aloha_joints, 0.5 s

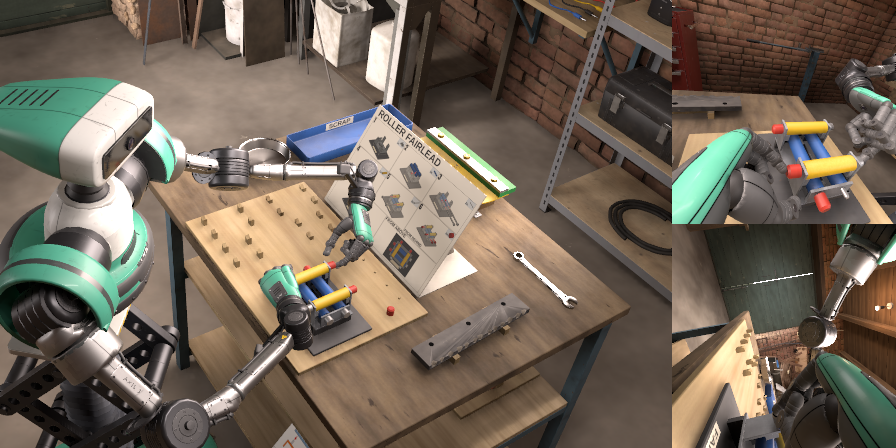R joints 49 18 -70 86 -58 50 58, 363 187 101, 16 78 -61, -74 50 45, 0, tips 21 43 80, 18 45 124, 6 44 75, -10 40 66, -23 39 59. L joints 44 40 -19 53 100 -103 -36, 467 297 102, -57 -48 -67, -64 77 0, 17, tips 15 -26 124, 14 -71 125, 6 -43 74, -10 -40 66, -21 -39 59. Torso joints 299. Base. Camera 497 -1087 1417, -2 75 -66, 99 9 8
[0.768, 0.694, -0.338, 0.933, 1.737, -1.796, -0.629, 0.17, 0.015, -0.026, 0.124, 0.014, -0.071, 0.125, 0.006, -0.043, 0.074, -0.010, -0.040, 0.066, -0.021, -0.039, 0.059, 0.859, 0.313, -1.222, 1.503, -1.020, 0.869, 1.014, 0.00, 0.021, 0.043, 0.080, 0.018, 0.045, 0.124, 0.006, 0.044, 0.075, -0.010, 0.040, 0.066, -0.023, 0.039, 0.059, 0.299, 0.000, 0.000, 0.000]

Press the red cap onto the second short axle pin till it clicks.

[0.834, 0.665, -0.367, 0.821, 1.714, -1.834, -0.686, 0.11, 0.015, -0.026, 0.124, 0.016, -0.061, 0.124, 0.006, -0.043, 0.074, -0.010, -0.040, 0.066, -0.022, -0.040, 0.059, 0.857, 0.314, -1.221, 1.503, -1.027, 0.849, 1.010, 0.00, 0.022, 0.044, 0.080, 0.017, 0.049, 0.125, 0.006, 0.044, 0.075, -0.010, 0.040, 0.066, -0.023, 0.039, 0.059, 0.299, 0.000, 0.000, 0.000]
